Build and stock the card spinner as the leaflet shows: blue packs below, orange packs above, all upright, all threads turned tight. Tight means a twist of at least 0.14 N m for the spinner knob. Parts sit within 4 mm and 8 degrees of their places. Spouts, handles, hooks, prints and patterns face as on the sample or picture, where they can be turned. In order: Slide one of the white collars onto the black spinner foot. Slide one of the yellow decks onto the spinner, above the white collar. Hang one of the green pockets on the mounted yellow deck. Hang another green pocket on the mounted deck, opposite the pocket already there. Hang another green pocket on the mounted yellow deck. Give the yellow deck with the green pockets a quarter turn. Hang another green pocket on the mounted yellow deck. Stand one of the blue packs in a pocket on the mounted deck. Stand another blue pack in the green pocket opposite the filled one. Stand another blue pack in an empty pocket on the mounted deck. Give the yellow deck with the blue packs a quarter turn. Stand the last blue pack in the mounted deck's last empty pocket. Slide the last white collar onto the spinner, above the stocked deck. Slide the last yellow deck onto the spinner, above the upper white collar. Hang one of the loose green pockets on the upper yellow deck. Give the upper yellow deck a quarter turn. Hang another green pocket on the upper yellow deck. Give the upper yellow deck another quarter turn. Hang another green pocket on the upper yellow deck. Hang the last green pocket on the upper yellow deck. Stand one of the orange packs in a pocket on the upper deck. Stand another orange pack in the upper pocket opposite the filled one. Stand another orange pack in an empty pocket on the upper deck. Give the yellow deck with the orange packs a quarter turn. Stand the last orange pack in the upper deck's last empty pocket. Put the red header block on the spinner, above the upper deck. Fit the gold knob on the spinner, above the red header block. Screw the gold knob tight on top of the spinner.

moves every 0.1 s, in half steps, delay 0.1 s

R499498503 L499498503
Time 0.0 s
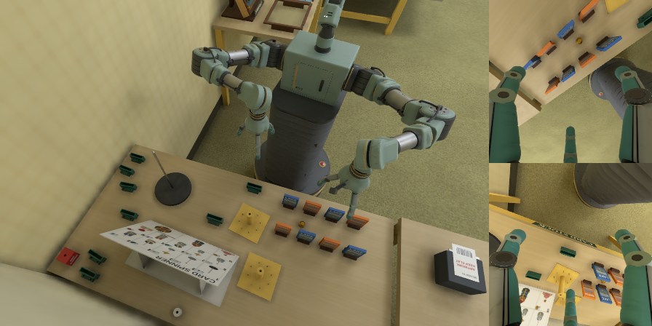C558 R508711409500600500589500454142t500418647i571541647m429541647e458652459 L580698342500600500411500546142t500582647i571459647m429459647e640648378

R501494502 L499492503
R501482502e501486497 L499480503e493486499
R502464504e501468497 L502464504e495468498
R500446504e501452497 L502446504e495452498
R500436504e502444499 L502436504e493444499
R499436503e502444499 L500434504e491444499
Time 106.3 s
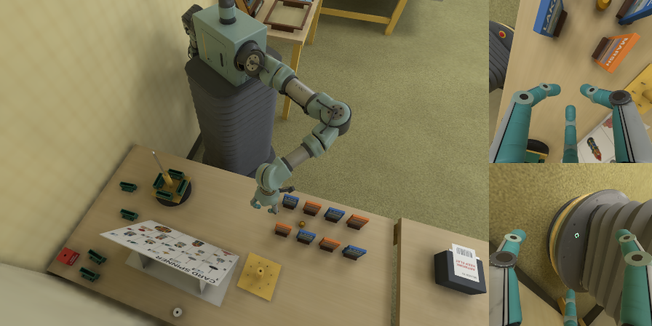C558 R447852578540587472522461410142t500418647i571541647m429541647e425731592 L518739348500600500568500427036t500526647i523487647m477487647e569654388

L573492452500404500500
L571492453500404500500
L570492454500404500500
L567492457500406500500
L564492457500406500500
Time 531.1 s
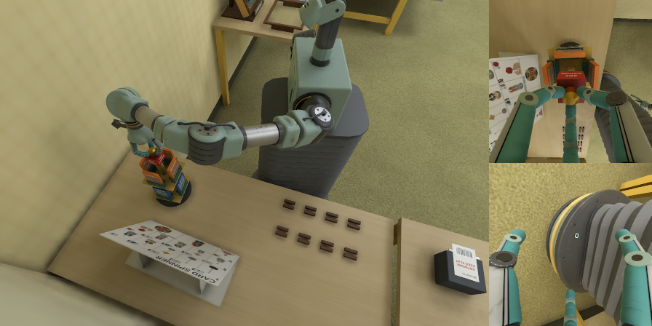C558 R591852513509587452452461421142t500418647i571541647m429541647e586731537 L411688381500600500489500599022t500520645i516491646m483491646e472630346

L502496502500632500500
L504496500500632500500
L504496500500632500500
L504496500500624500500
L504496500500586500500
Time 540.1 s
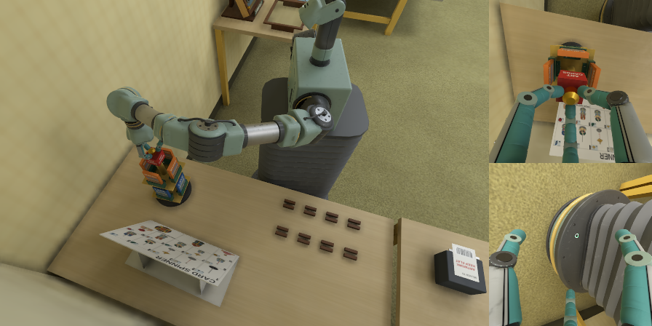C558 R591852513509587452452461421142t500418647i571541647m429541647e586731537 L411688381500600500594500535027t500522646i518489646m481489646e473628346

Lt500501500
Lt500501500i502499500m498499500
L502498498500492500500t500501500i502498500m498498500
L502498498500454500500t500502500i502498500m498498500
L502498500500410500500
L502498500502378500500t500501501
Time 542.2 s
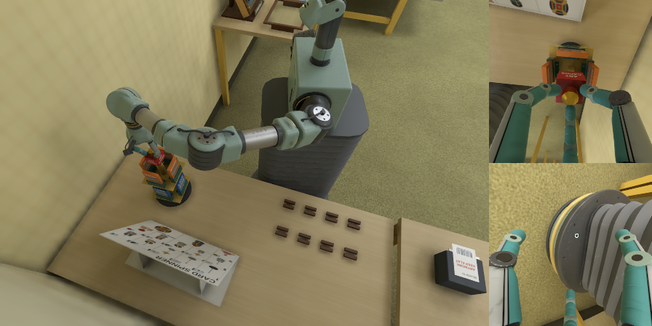C558 R591852513509587452452461421142t500418647i571541647m429541647e586731537 L411688381500600500413500450035t500526647i522487646m478487646e471636345

L502496498500366500500
L502498500500366500500e494524504
L502498500500366500500
L502498500500368500500
L502496498500366500500
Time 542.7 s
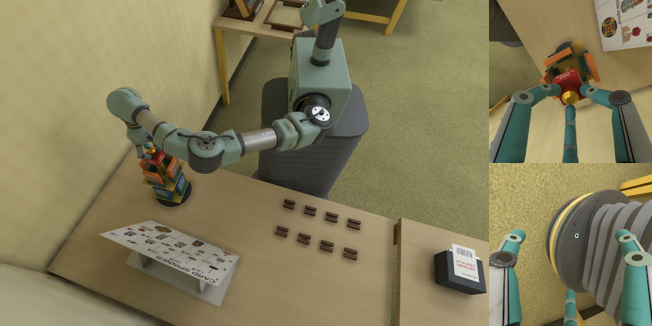C558 R591852513509587452452461421142t500418647i571541647m429541647e586731537 L411688381500600500501500400035t500526647i522487646m478487646e470640345

L502498498500374500500
L504498500500414500500
L502498500500458500500
hold
hold
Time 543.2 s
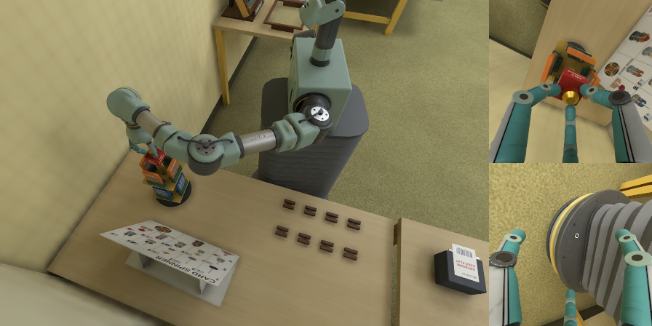C558 R591852513509587452452461421142t500418647i571541647m429541647e586731537 L411688381500600500565500424035t500526647i522487646m478487646e470643345

hold
Lt500491500i493504500m507504500
Lt500488500i490505500m510506500
Lt500497500i495503500m505503500
Lt500498498i498501498m502502498
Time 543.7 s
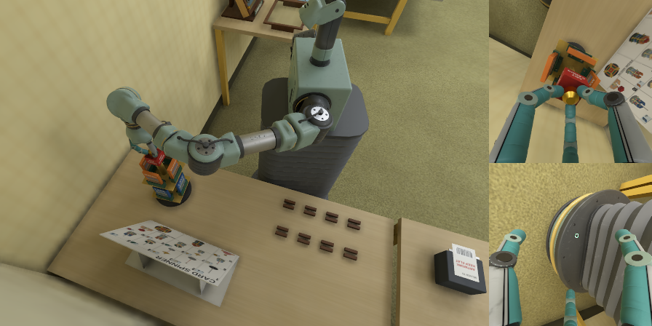C558 R591852513509587452452461421142t500418647i571541647m429541647e586731537 L411688381500600500565500424023t500520648i517490647m483490647e470642345

Lt500493495i493505494m508505494
Lt500488494i488508492m512507492
L504496500500526502500t500489495i489507494
L504494500500570502500m510506494
L504494500500610500500
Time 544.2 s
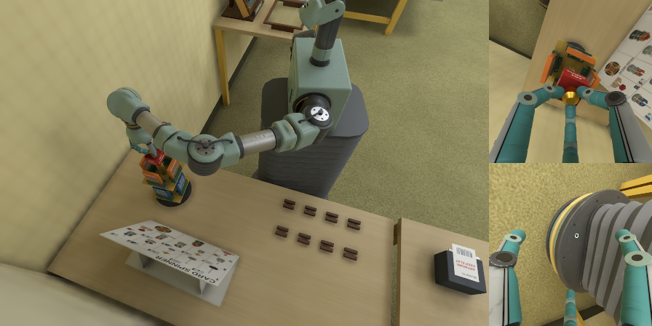C558 R591852513509587452452461421142t500418647i571541647m429541647e586731537 L411688381500600500558500419022t500519646i516490645m484491645e470643345

L502494500500628500500
L502494500500632500500
L502496498500634500500
L502494498500634500500
L502496500500634500500
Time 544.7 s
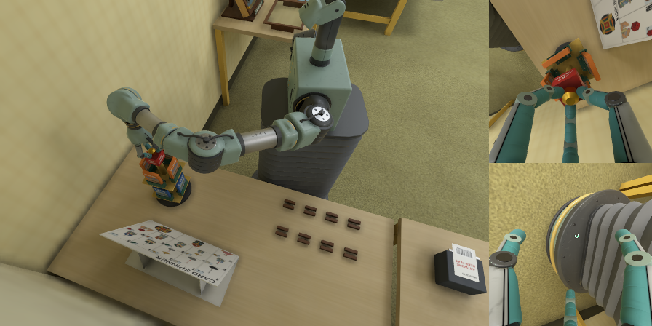C558 R591852513509587452452461421142t500418647i571541647m429541647e586731537 L411688381500600500463500407022t500519646i516490645m484491645e471639345

L502494500500634500500i490509495
L502494500500634502500
L502496500500634502500
L502496498500634500500
L502496498500634500500
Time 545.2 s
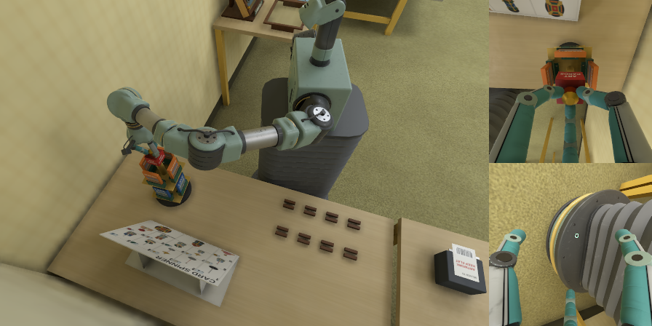C558 R591852513509587452452461421142t500418647i571541647m429541647e586731537 L411688381500600500401500487022t500519646i516490645m484491645e472635345

L502496500500634500500
L502496500500634500500
L502496500500634500500i491510494m511506495
L502496500500632500500
L502496500500632500500
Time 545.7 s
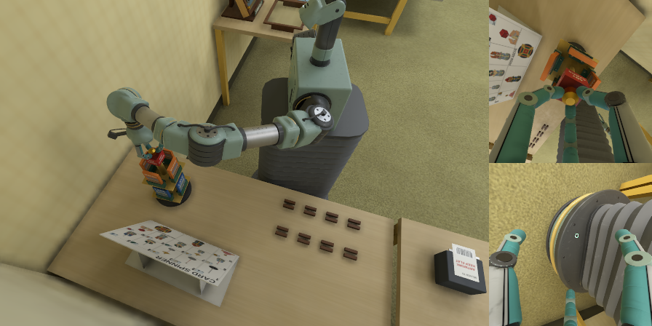C558 R591852513509587452452461421142t500418647i571541647m429541647e586731537 L411688381500600500440500580022t500519646i516490645m484490645e472632346

L502496500500634500500
L502496500500634500500
L502496500500634500500
L502496500500634500500
L502496500500634500500
